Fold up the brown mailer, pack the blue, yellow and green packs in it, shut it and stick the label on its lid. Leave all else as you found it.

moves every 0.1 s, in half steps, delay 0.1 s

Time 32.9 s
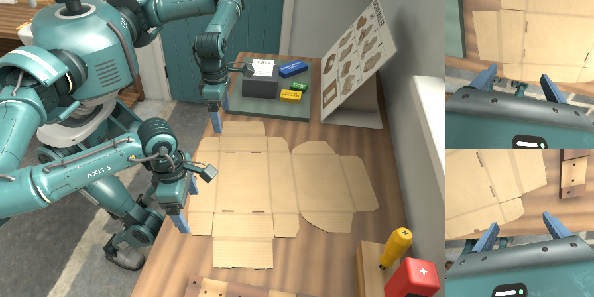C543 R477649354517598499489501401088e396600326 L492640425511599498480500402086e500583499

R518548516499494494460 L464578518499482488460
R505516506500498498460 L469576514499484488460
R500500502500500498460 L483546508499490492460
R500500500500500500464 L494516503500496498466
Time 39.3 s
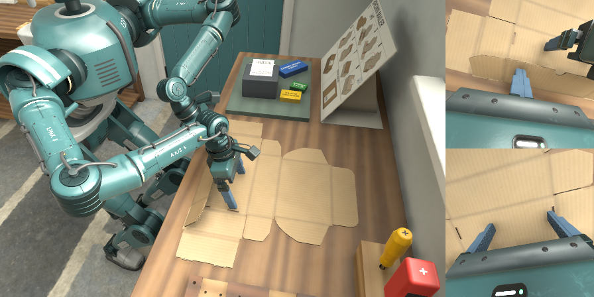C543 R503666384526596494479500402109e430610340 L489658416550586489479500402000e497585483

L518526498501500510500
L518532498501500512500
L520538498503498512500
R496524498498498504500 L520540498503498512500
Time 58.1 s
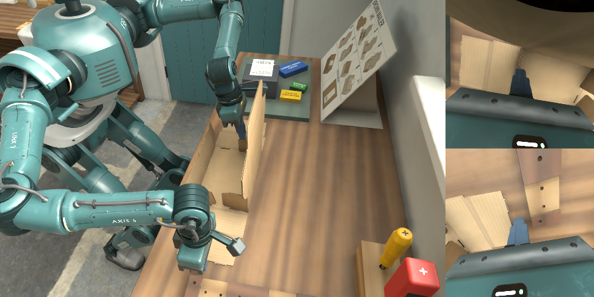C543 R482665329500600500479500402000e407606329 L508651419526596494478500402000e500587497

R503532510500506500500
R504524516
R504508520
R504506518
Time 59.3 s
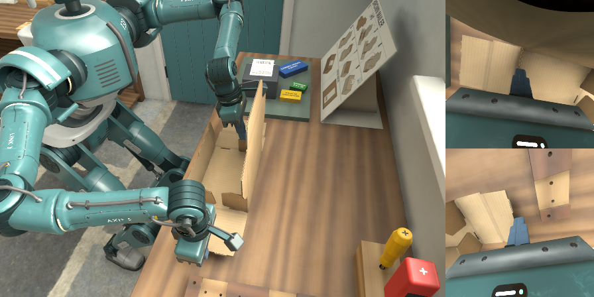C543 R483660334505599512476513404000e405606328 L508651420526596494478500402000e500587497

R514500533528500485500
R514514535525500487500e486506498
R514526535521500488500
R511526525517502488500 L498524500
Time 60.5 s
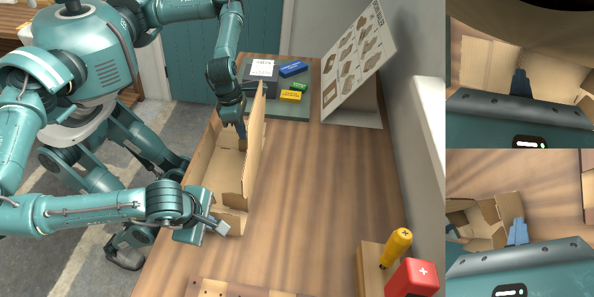C543 R489655351534588534478542412000e395607327 L508651420526596494478500402000e500587497

R513474527498506486531
R515482528498506486500
R516488530498506486528
R514496533499506488500
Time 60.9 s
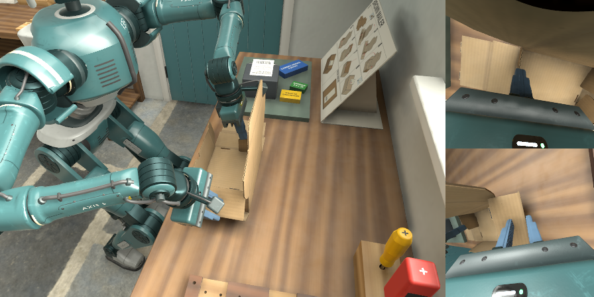C543 R491649357545584530479542412031e393606326 L508651420526596494478500402000e500587497

R514502533497506488524
R514510533495506489500
R514516533493506489514
R513522529487506491500 L498518500
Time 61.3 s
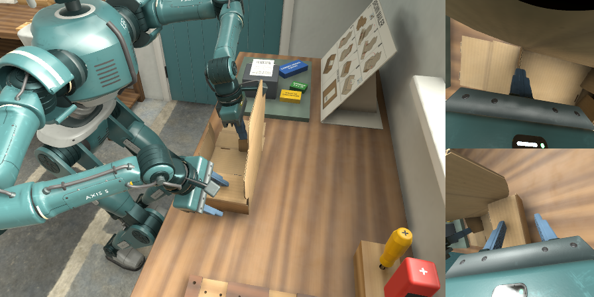C543 R494649364554581525478541412064e393607326 L508651420526596494478500402000e500587497

R513524525481506492496 L498512500
R510526521475504493500 L498504500
R508530515471504495486e531506507 L498500500
R505536507470504501500 L500500500
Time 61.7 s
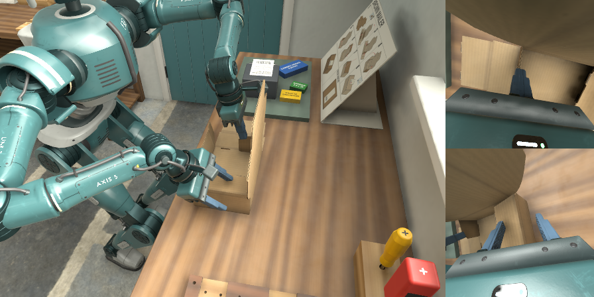C543 R497652370561578511479530407061e396609327 L508651420525597495478500402000e500587497

R500548500469502510479 L502500498
R500560496473502513500
R498572486474504517460
R499578476474504517460
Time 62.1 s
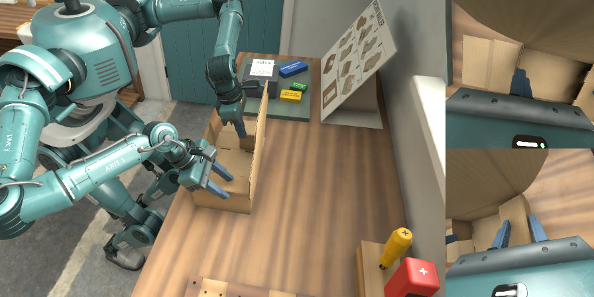C543 R497650372563577498479515403039e402609328 L507651420524597494478500402000e500586497

R501584470474504517500
R502588466478506519500
R506508495502500502500
R506508495506500501510
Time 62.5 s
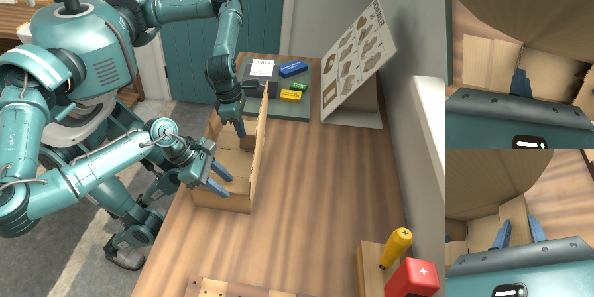C543 R497650372564576493480509402037e404609329 L507651420524597494478500402000e500587497

R506510497498500502500 L502500498
hold
R500510498496502504492
hold
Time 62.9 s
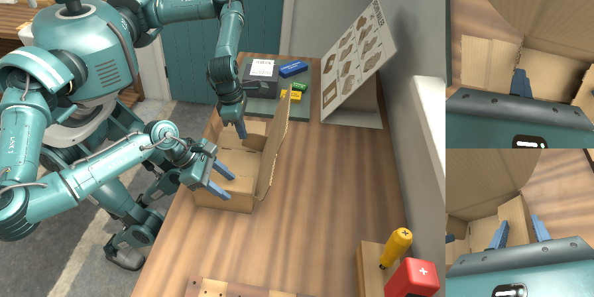C543 R498650372565576495480511403045e403609328 L508651420524597495478500402000e500587497

hold
hold
L496482500498492500500
L490466501496480502510
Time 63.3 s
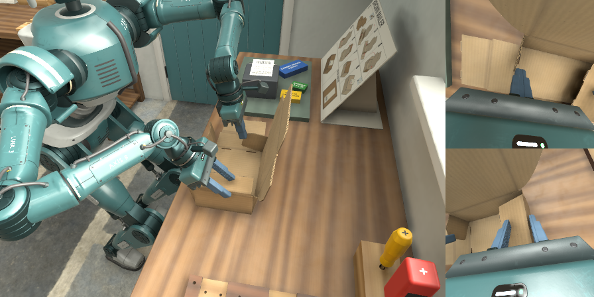C543 R498650373565576495479511403039e403609328 L508651420524597495479500402000e500586497

L484472504492462503509
L482490504490444503526
L482498504489436505500
L480500504487436506540
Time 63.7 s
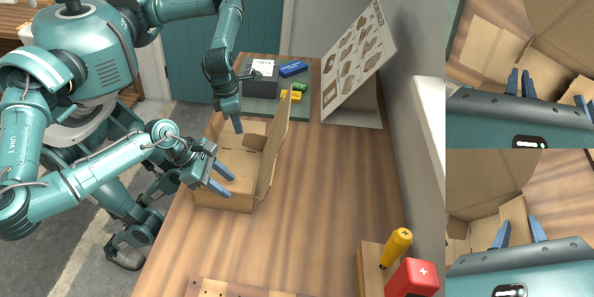C543 R498650373565576495479511403039e403609328 L504645421523597496512493401014e500584497

L481500506487436506500
L483498506489436505540
L483498506488436503533
L482498504486436504540
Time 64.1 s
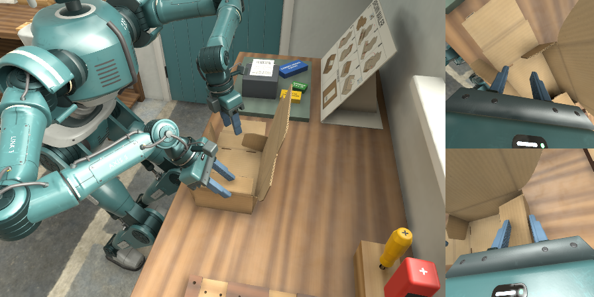C543 R498650373565576495479511403039e403609328 L500645422520598497557486419050e500584498

L482498504487434506535
L481500506489434505540
L481500506489436505537e501496506
L482498504489440505500e501494508
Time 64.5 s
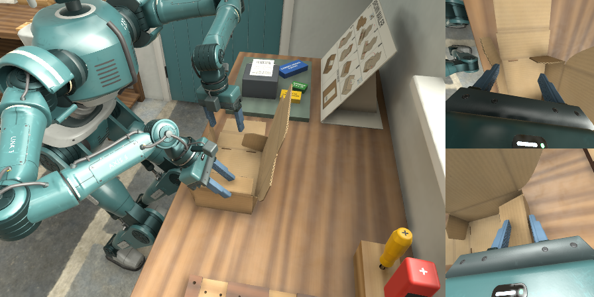C543 R498650373565576495479511403039e403609328 L496645424518598497589483458086e500584499

L490498501492462503500e501498506
Le500500502
hold
hold
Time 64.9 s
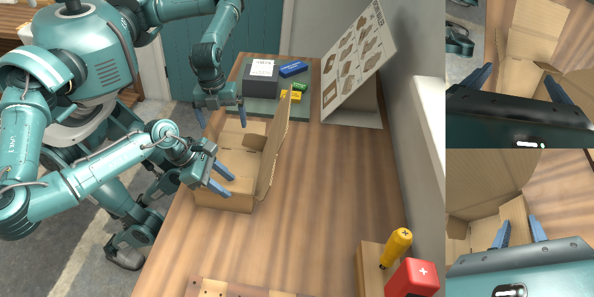C543 R498650373565576495479511403039e403609328 L494644424517599496596483480110e500584499

hold
hold
L500500500
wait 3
R499510494498500504508 L502520504
L505538506
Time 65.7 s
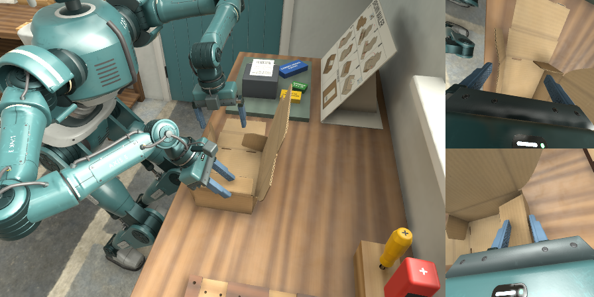C543 R498650373565576495479511403039e403609328 L494644424517599496596483479110e500584499

L512538503
L518526498
L514516498
L506512499500500500486
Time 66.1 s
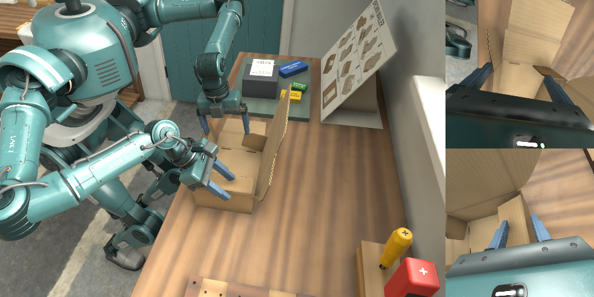C543 R498650372564577495480511403047e403609328 L497651424517599497596483479110e501587500

L504510500
L502510500500500500472
L502510500
L502510500
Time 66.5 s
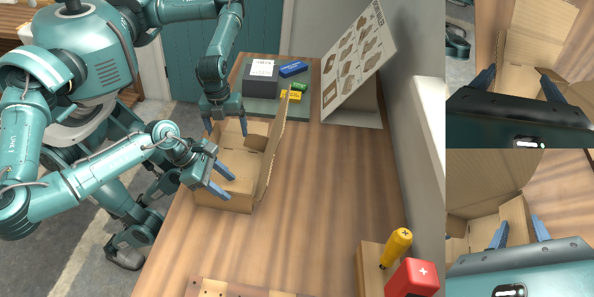C543 R498651372564577495479511403047e403609329 L497653424517599497596483479087e501588500

L502508500
hold
L500504500500500500500
hold
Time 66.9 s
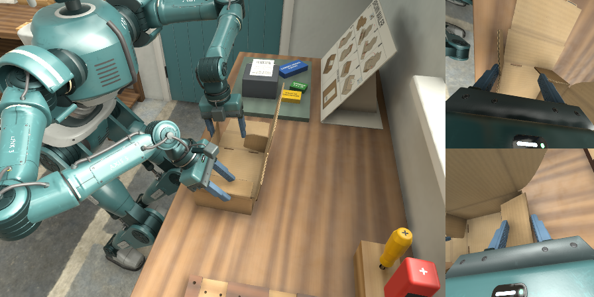C543 R498651372564577495479510403047e403609329 L497654424517598496596483479081e501589500

hold
R503500506500504502500
R503502510500506504500
R505510506499504506500
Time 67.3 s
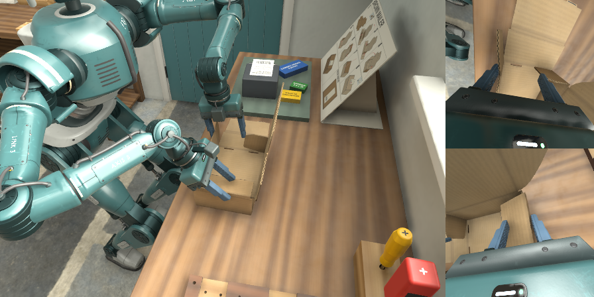C543 R498651373563578494477510403047e404609329 L497654424517598496596482480081e501589500

R506520495497502506494
R505526491497500506500
R503524490496500504500
R501516492
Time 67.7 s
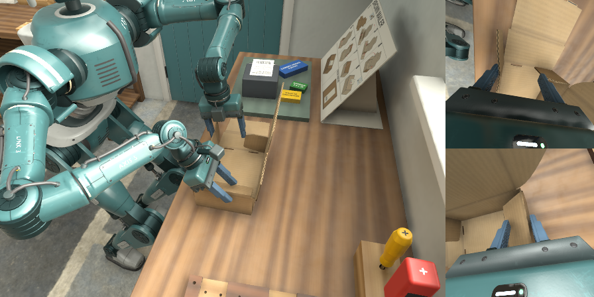C543 R499655372559580492476508403041e407610330 L497654424517598496596482479081e501589500

hold
hold
hold
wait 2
R501512494496500502486
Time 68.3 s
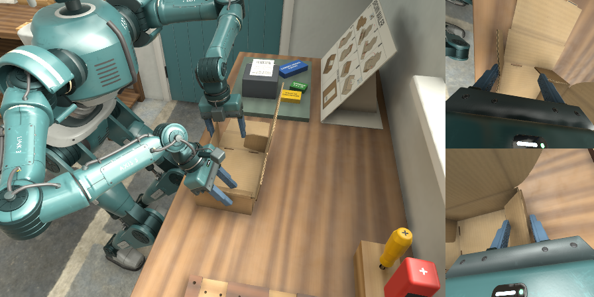C543 R499656371559580491476507403041e407611330 L497654424517598496596482479081e501589500

R501520490492500503460
R502522486490500503463
R502522486492500503500
R503526488494500503500
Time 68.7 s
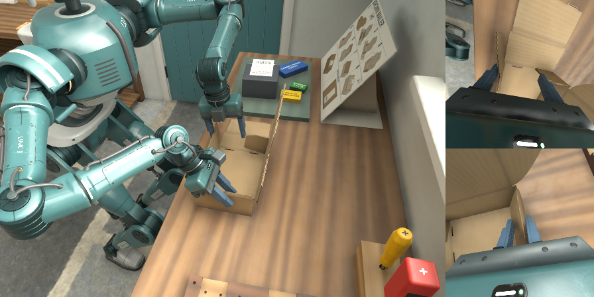C543 R499658369558580486476501403020e408611330 L497654425517598496596483479081e501589500

R503528492
hold
hold
hold
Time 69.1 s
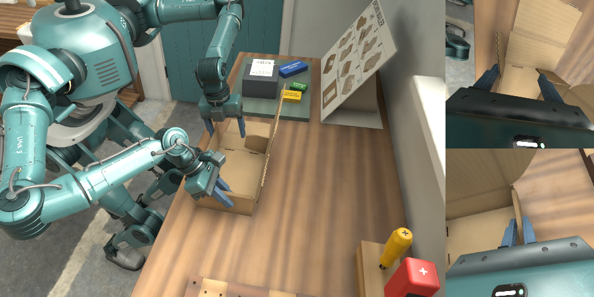C543 R499658368558580486476500403013e407612330 L497654424517598496596483479081e501589500

hold
hold
hold
hold
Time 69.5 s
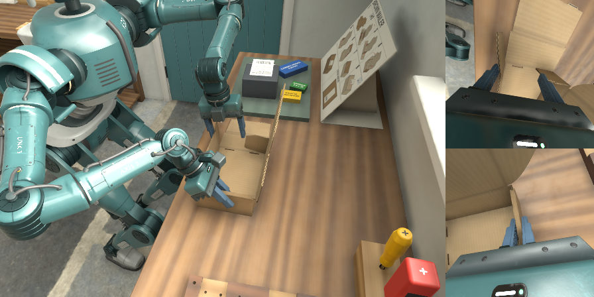C543 R499659368558580486476500403010e407612330 L497654424517598496596483479081e501589500

hold
hold
hold
hold
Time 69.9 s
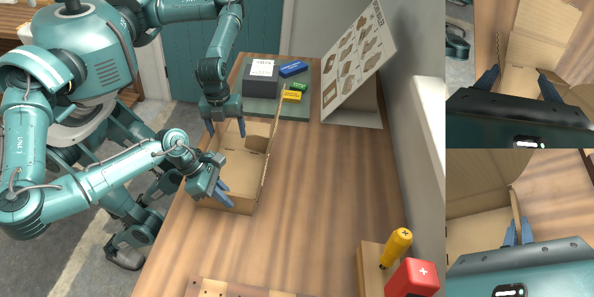C543 R499659368558580485476500403008e407612330 L497654424517598496596483479081e501589500

hold
hold
hold
hold
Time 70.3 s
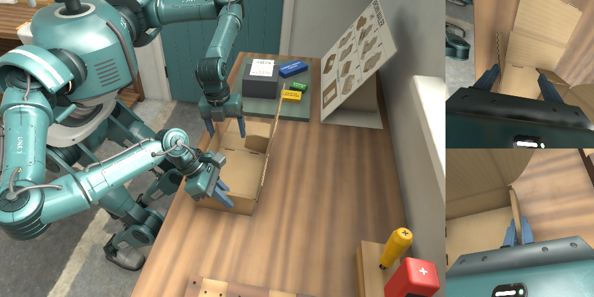C543 R499659368558580485476499403008e407612330 L497654424517598496596483479081e501589500

hold
R504520502500500502510
R504520502502500502508
hold
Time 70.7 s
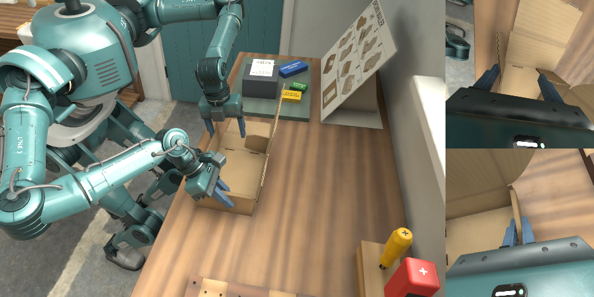C543 R499659368558580485476500403015e407612330 L497654425517598496596483479081e501589500

R502506500500500500500
R500502500496500500497
R499502494486500504500
R501504490481502506500
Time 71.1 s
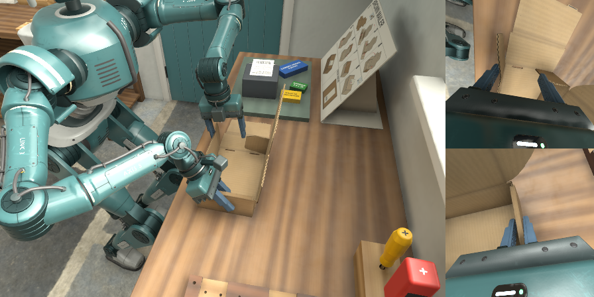C543 R499661367557581484476498403015e408612330 L497654424517599496596483479081e501589500

R503508490477502507500
R503512492480500504500e525498509
R503520494488500503497
R501526494
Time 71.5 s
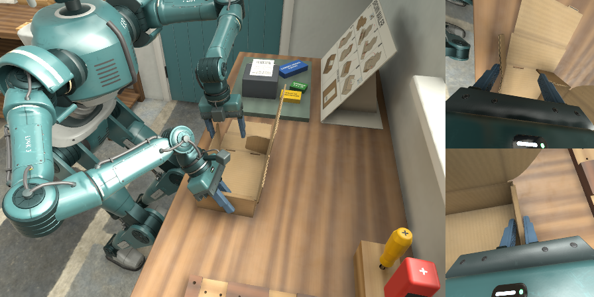C543 R499661366555579473476484404017e412612332 L497654424517598496596483479081e501589500

R501534494
R499538494
R497540494
R497546492
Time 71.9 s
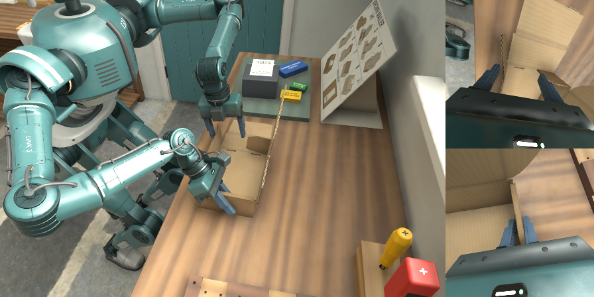C543 R500663366555579473476484404017e412613332 L497654425517598496596482479081e501589500

R497546492491502505500
R499548490487502506510 L502488498
R497550488484504504506 L500452498
R499550488484504504500 L494436501500510500500
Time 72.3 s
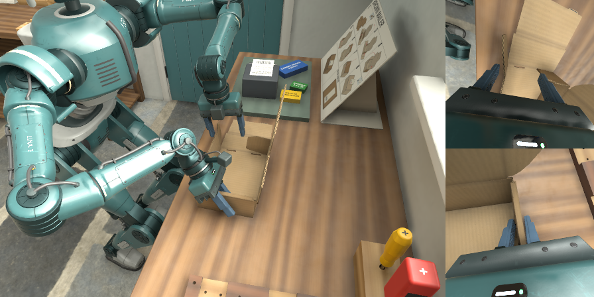C543 R499664365553579470477479405025e413613332 L497651425517598496596483479081e501589500

R499548490 L483462508502538498500
L477492513502560498484
L477502513502568498500
R504504498500500500500 L513504492500476502500
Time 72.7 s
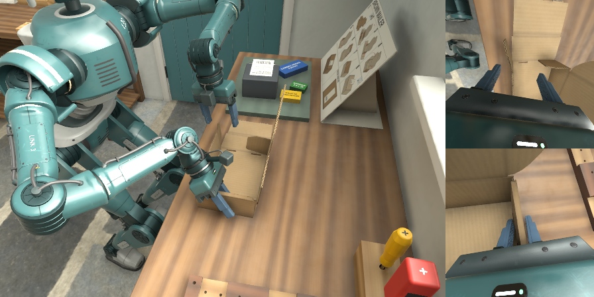C543 R499664365551580468478476405025e415613333 L492644427517598491584481450073e501584504

hold
hold
hold
hold
